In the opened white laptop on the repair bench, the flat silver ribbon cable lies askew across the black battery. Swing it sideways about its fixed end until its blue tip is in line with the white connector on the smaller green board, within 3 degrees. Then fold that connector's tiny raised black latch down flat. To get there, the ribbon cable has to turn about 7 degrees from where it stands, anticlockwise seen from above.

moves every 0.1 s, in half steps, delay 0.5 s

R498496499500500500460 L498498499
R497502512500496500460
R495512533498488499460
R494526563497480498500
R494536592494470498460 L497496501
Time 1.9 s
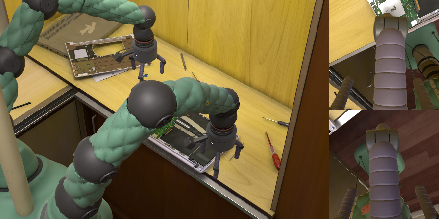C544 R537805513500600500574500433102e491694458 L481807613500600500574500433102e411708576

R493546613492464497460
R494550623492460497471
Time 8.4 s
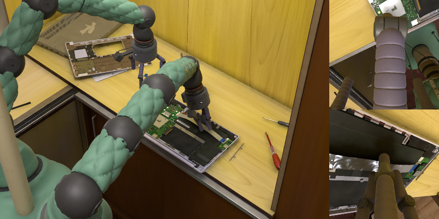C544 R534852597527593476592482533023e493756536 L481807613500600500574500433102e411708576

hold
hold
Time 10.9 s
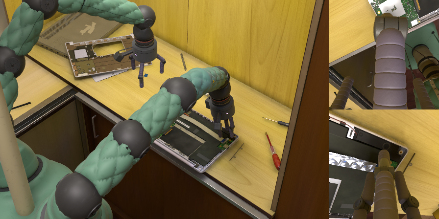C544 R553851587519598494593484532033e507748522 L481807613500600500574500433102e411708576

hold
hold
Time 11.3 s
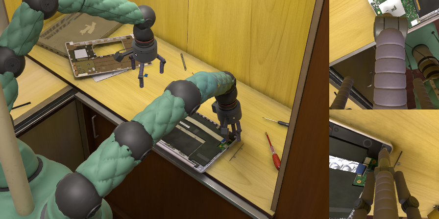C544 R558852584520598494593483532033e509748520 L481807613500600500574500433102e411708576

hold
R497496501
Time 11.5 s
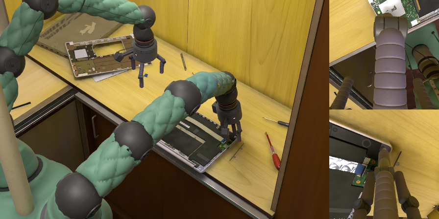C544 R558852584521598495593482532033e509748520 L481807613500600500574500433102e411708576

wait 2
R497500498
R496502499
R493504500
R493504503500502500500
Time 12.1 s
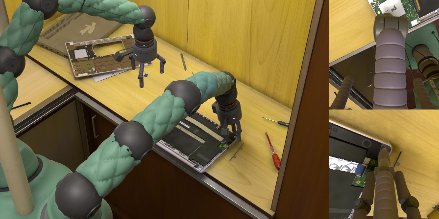C544 R558852584521598495593482532033e509748520 L481807613500600500574500433102e411708576

R491500503
R489500505
R489498505
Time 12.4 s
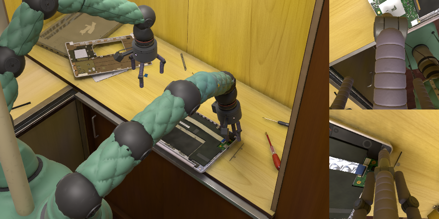C544 R558852584521598495593482532033e509748520 L481807613500600500574500433102e411708576

R489500505
R492502504
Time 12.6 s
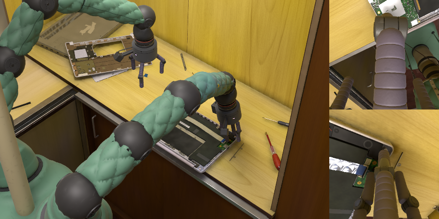C544 R558852584521598495593482532033e509748520 L481807613500600500574500433102e411708576

hold
R497502501
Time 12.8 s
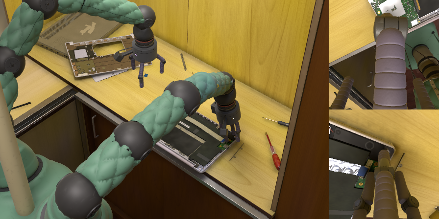C544 R557853584521598494593482532033e508748521 L481807613500600500574500433102e411708576

R498500499
hold
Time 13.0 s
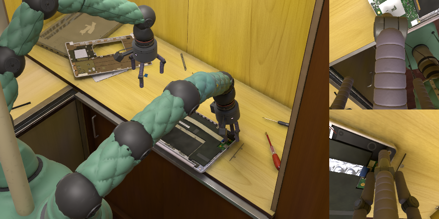C544 R556853585521598494593482531033e508749521 L481807613500600500574500433102e411708576

hold
R497474493500500500540
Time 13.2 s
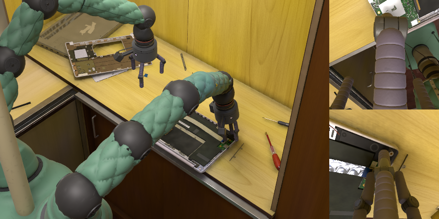C544 R556853586521598494593482531033e508749521 L481807613500600500574500433102e411708576

R494448487500500500540
R492410473500500500540
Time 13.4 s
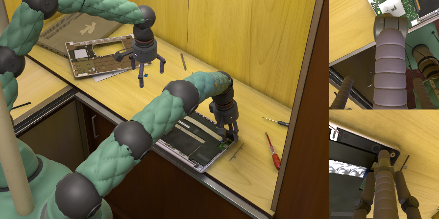C544 R556853586521598494593482531033e508749522 L481807613500600500574500433102e411708576

R485386457500500500540
R484386449500500500540
R484400451500500500540
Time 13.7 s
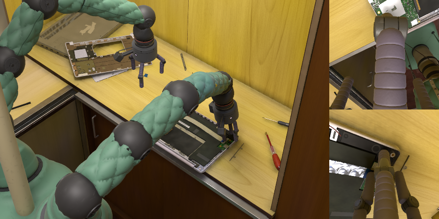C544 R556853586521598494593482531033e508749522 L481807613500600500574500433102e411708576

R488434463500500500540
R492464480499500502522
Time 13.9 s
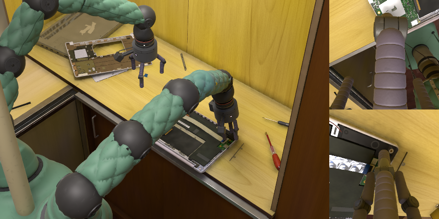C544 R555850585521598494593482532033e508747521 L481807613500600500574500433102e411708576

R497484491
hold
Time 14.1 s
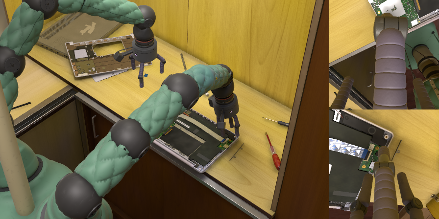C544 R554841582521598495593482532052e507740518 L481807613500600500574500433102e411708576

R499494497500500500500
hold
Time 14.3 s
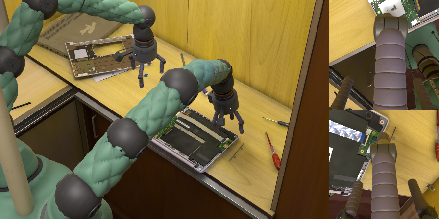C544 R553833578521598495593482532089e506732513 L481807613500600500574500433102e411708576

hold
hold
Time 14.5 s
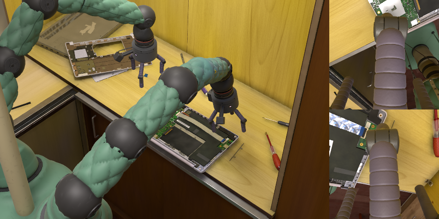C544 R553831576521598495593482532102e506728511 L481807613500600500574500433102e411708576

hold
hold
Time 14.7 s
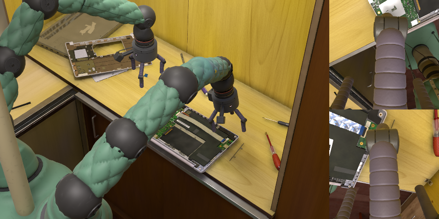C544 R553831576520598494593482532102e506728511 L481807613500600500574500433102e411708576

hold
hold
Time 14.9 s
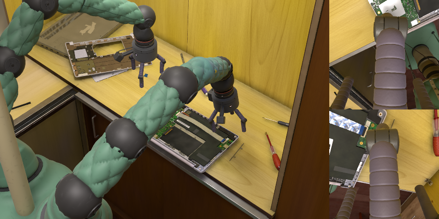C544 R553831576520598494593482532102e506728511 L481807613500600500574500433102e411708576

hold
hold
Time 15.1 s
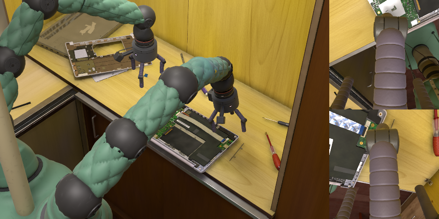C544 R553831576520598494593482532102e506728511 L481807613500600500574500433102e411708576

hold
hold
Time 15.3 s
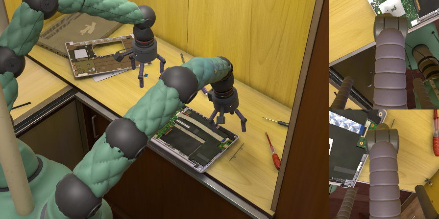C544 R553831576520598494593482532102e506728511 L481807613500600500574500433102e411708576

hold
hold
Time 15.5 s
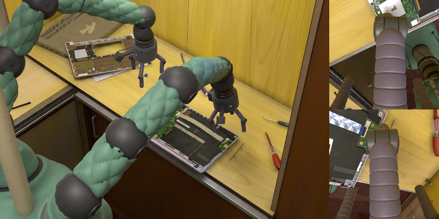C544 R553831576520598494593482532102e506728511 L481807613500600500574500433102e411708576

done
